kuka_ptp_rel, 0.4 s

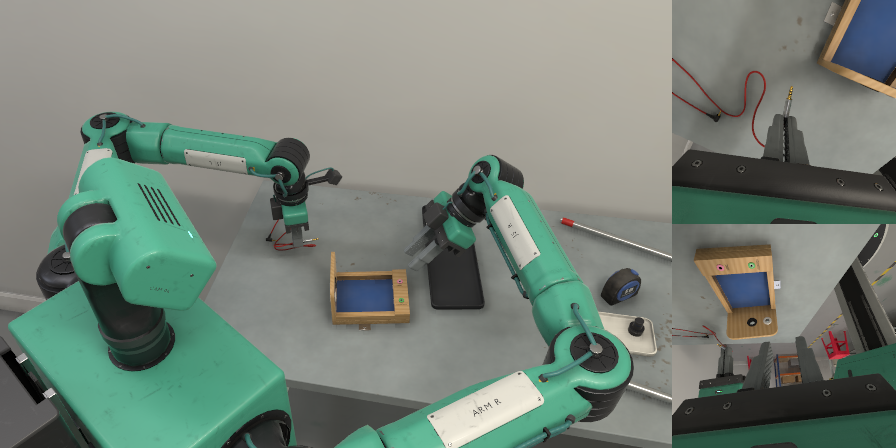R joints 91 23 -86 79 -50 91 -85, 565 -13 196, -52 40 -76, -61 -80 0, 28. L joints 89 56 -91 117 -91 89 -154, 511 259 102, 0 1 -100, -58 -82 -1, 3. Torso joints 560. Base. Camera -95 -530 1047, 50 54 -68, 71 -71 -5

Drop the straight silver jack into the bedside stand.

R: PTP_REL {A1 -8.91, A2 -6.19, A3 2.22, A4 -6.03, A5 3.01, A6 -7.86, A7 1.14}
L: PTP_REL {A1 -0.23, A2 -1.44, A3 0.27, A4 4.48, A5 -0.16, A6 0.26, A7 -3.25}
L: GRIP(0.5)
